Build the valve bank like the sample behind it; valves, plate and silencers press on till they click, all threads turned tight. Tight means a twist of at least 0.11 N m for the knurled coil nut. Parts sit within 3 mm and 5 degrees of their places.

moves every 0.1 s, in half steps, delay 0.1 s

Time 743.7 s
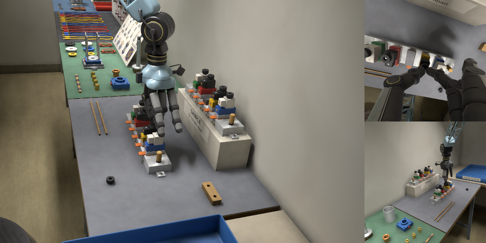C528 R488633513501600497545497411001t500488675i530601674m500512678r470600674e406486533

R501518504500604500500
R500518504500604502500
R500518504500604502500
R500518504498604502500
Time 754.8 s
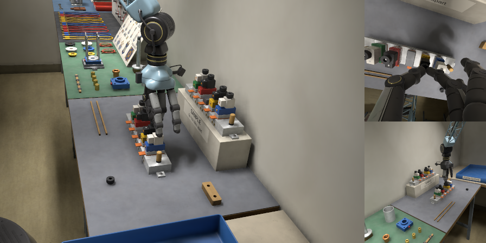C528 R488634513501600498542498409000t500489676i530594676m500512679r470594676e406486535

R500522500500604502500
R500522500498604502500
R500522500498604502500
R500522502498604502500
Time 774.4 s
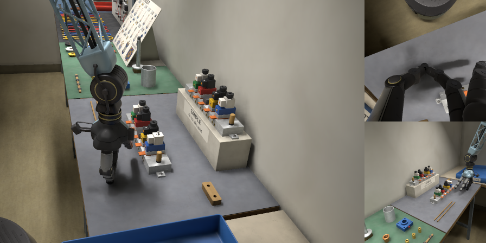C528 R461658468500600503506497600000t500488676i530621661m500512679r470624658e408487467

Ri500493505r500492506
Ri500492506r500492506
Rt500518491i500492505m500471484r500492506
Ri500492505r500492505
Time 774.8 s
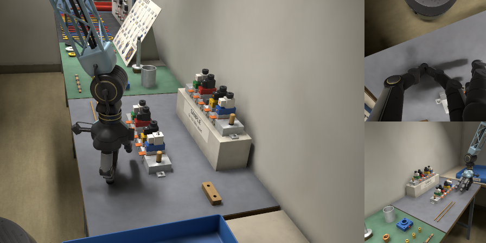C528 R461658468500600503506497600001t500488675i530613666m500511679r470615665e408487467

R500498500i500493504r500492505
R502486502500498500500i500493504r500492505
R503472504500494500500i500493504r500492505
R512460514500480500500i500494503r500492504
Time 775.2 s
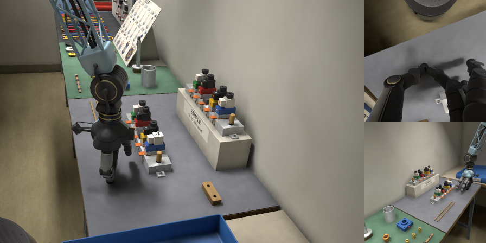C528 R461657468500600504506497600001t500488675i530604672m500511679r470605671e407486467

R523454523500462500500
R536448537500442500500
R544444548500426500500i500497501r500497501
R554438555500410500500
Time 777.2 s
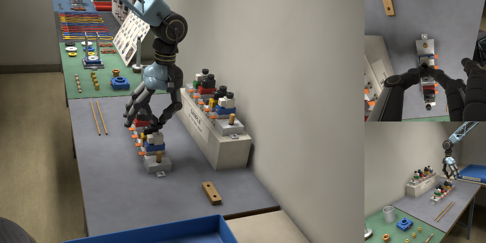C528 R493628501497600499402497480000t500488675i530595676m500511679r470595676e410491463

R497512506
R500514504
R500514502
R500514500
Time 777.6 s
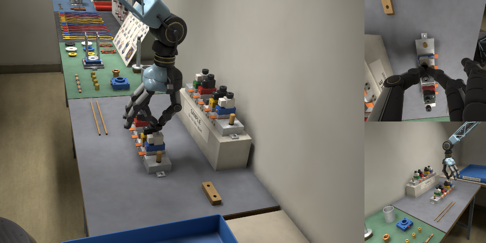C528 R492630502497600499402497480000t500488675i530595676m500511679r470595676e411492463

R500514500
R500508500
hold
hold
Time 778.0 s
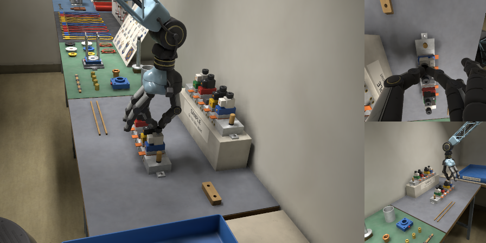C528 R492632502497600499402497480001t500488675i530595676m500511678r470595676e412493463

R500494500
R500482500
R502474502
R500480500i500499500
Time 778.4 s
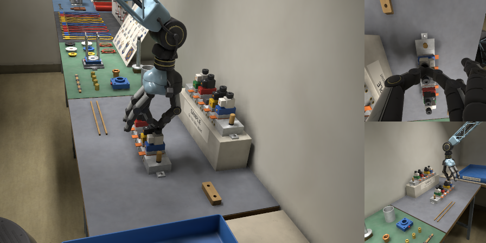C528 R492631502497600499402497480000t500490674i530595676m500507677r470595676e411492463

R500490500
hold
hold
R500500500
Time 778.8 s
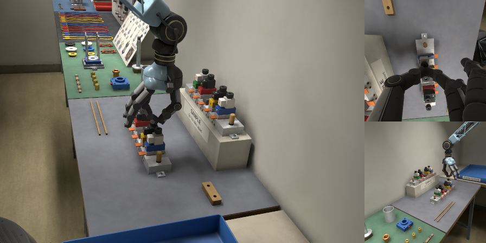C528 R492629502497600499402497480000t500490674i530594676m500507677r470595676e410491463

Rt500513494i500497502m500479489r500496502
R502504502t500507497i500492503m500487494r500491504
R506508503500498500500t500501499i500491503m500496498r500491503
R506512503t500498500i500499500m500501500r500499500
R502512500t500498500i500511496r500511495
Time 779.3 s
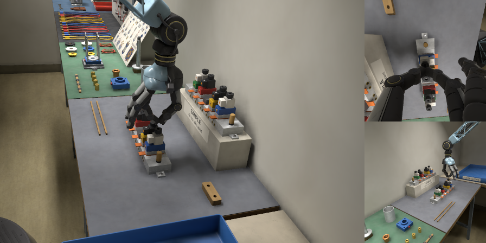C528 R493629502497600499402497480000t500489675i530588679m500508677r470588679e411492463

R498514500i500517493r500517493
R498512500t500503499i500516492m500495498r500517492
R500508502t500510495m500484492r500510495
Rt500498501i500523484m500502502r500522484
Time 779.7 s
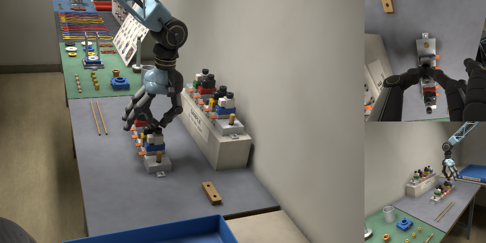C528 R493632502497600499402497479000t500488675i530602673m500509677r470603673e412493463

Rt500499501m500502502
hold
Rt500496500m500506500
R498496500t500494500i500501499m500507500
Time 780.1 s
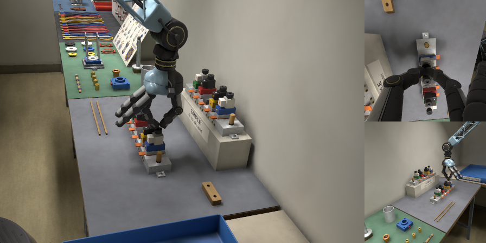C528 R493633502497600499402497479000t500487675i530624658m500510678r470623658e412493463

R498492500t500495500m500505500
R498492500
Rt500500501
hold
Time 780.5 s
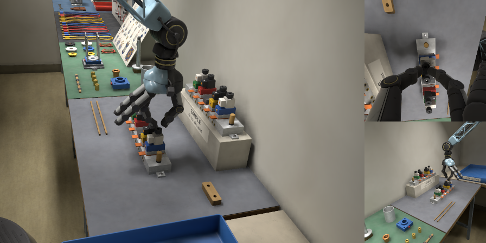C528 R493631502497600499402497479010t500482675i530625657m500515678r470624657e412493463

Rt500501500
Rt500501500m500499500
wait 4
R500500500
R500506500
R500512500
R500512500
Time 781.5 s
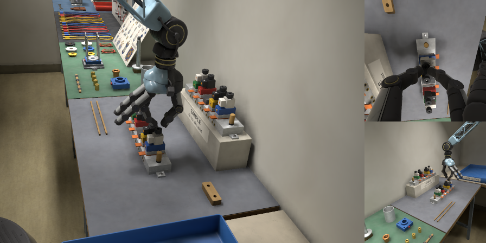C528 R493632502497600499402497479008t500483676i530625657m500515678r470624657e412493463

hold
hold
Rt500502500m500498500
Rt500505500m500495500
Rt500505500m500499500
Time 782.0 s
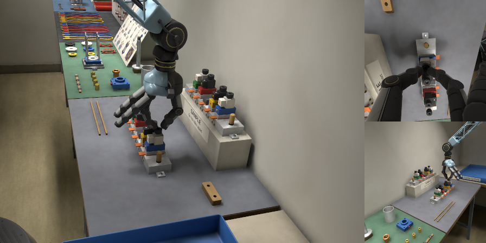C528 R493633502497600499402497479008t500483676i530625657m500515678r470624657e413493463

Rt500505500
Rt500501500m500497499
Rt500508496i500497502m500484493r500497503
Rt500516492i500494505m500471486r500493506
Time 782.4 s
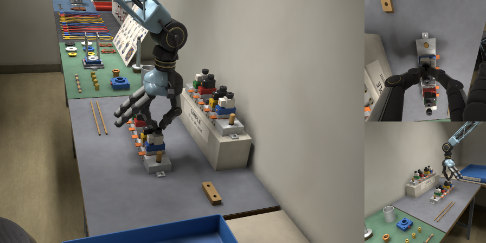C528 R493633502497600499402497479003t500488676i530625657m500514679r470624657e413493463

Rt500521488i500493506m500462478r500493506
Ri500492506r500492506
R502502500500500500500i500492506r500492506
R502510500i500492506r500492506
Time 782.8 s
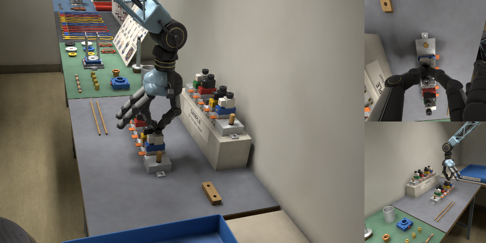C528 R493633502496600499402496479000t500490675i530616664m500513678r470616664e413493463

R500516498500508500500i500492505r500492505
R500518498500542500500i500492505r500492505
R502518498500578500500i500492505r500492505
R502518498500600500500i500492505r500492505
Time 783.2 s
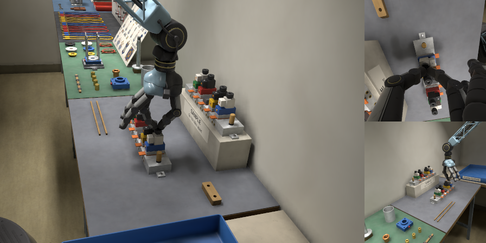C528 R493633502496600499400496498000t500490675i530606671m500513678r470606671e413493464

R502518498500606500500
R502518498498608500500
R502518498498608500500
R500518498500610500500
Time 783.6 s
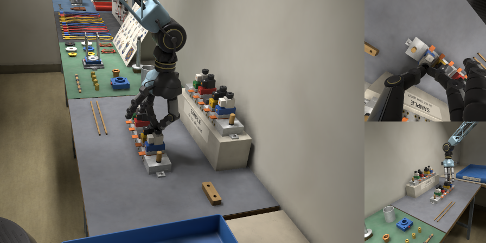C528 R493633502497600501426497567000t500490675i530599675m500513678r470599675e412489473

R500518498500610498500
R500518498500608500500
R500518498498608500500
R498518498500608500500
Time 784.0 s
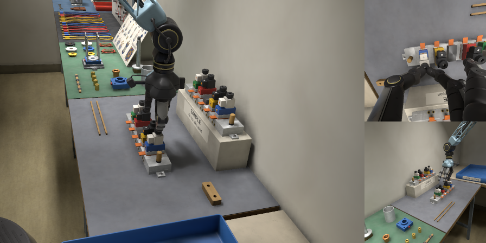C528 R493633501500600503494497600000t500489674i530599675m500512678r470599675e411486482

R498518498500608500500
R498518498500606500500
R498518500498604500500
R498518500498604500500
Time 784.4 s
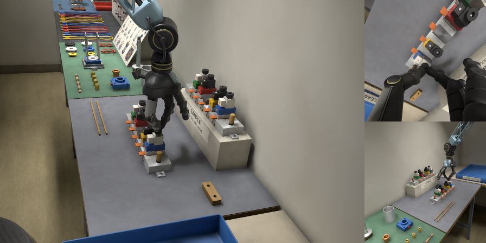C528 R493633501502600502564497577000t500489675i530599675m500512678r470599675e410484493

R498520502500604500500
R498520502500604500500
R498518502500604500500
R498518502498604500500
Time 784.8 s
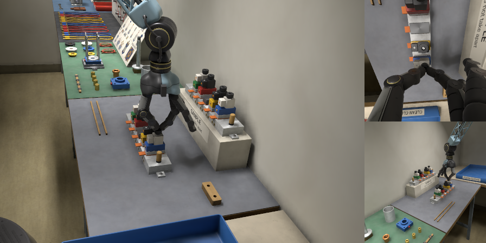C528 R493634500503600500599497513000t500489675i530599675m500512678r470599675e409483505

R498520504498604500500
R498520504498604500500
R500520504500604500500
R500520504500602500500
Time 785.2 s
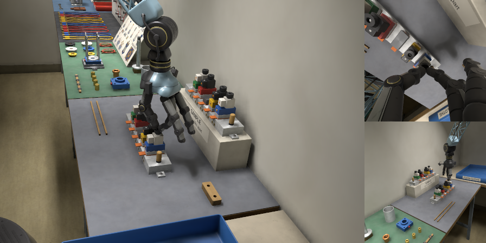C528 R492634500503600497582496443000t500489675i530599675m500512678r470599675e409484517

R500520504500602500500
R501520504498604500500
R501520504498604500500
R503520504498604500500
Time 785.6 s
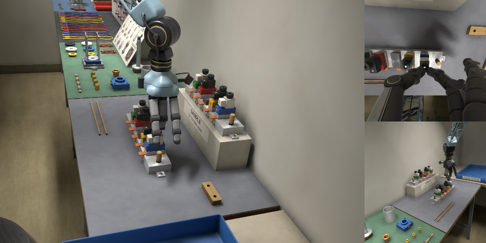C528 R492634501501600496522496403000t500489675i530599675m500512678r470599675e410488529

R503520504500604500500
R503520504500604500500
R504520502498604500500
R506520503498604500500
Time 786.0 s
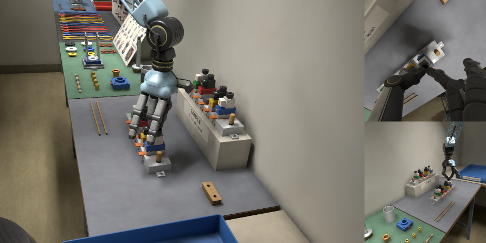C528 R492634501498600497451496413000t500489674i530599675m500512678r470599675e411493539

R506520503498602500500
R504520500500602500500
R504520500500600500500
R504520500498600500500
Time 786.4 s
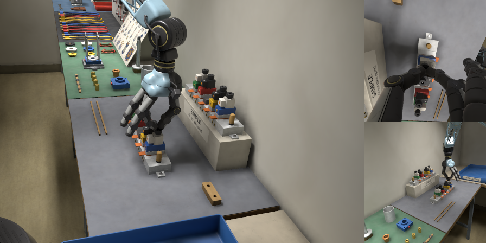C528 R492634501496600499405496468000t500489674i530599675m500512678r470599675e412500549

R504520499498600500500
R504520499498582500500
R502520498500544500500
hold
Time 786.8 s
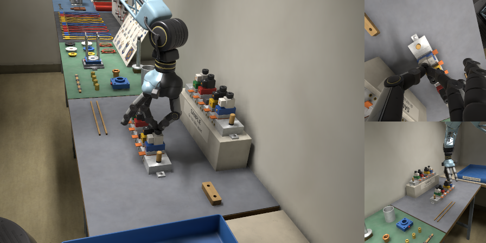C528 R493634501496600500404496529000t500489674i530599675m500512678r470599675e413506555

hold
R500510498m500464479
R499500496t500516492i500505497m500471484r500505497
R499496496498492500500t500504498i500514492m500487494r500514492
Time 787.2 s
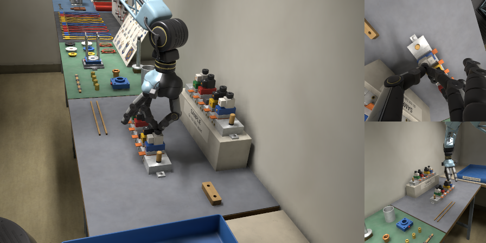C528 R493634501496600501405496531000t500489674i530599675m500512678r470599675e413506556

R500492496498480498500t500496501i500523484m500500499r500523484
R500492498500450500500t500494501m500503500
R500494498500422500500t500494501
R500500500500404500500t500496501
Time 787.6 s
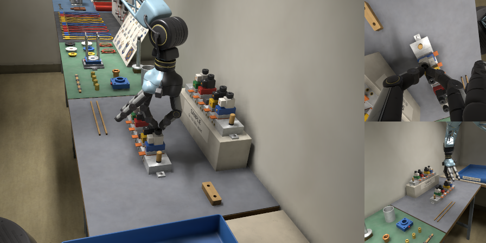C528 R493632501496600499400496507004t500485675i530619662m500513677r470619662e412504554

R500502500500400500500i500505496r500505496
R500500500500398500500
R500500500500398500500
R500498500500400500500i500502498r500502498
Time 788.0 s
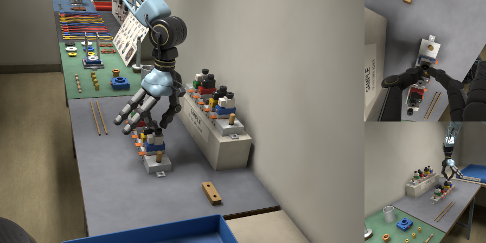C528 R493633501497600497421496439008t500483676i530623658m500514678r470623658e411498546

R500500500500400502500
R500500500500400502500
R500500500502398500500
R498500500502398500500
